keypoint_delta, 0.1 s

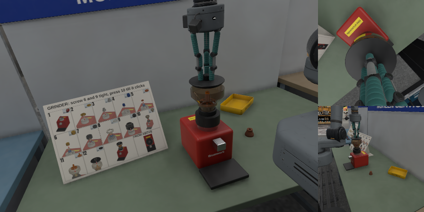R 126 210 613, 0 100 1, 97 0 24, 22. Base. Camera 542, -5 44 90, 99 12 0

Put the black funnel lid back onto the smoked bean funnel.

R502511501510500502490500497 B500500500
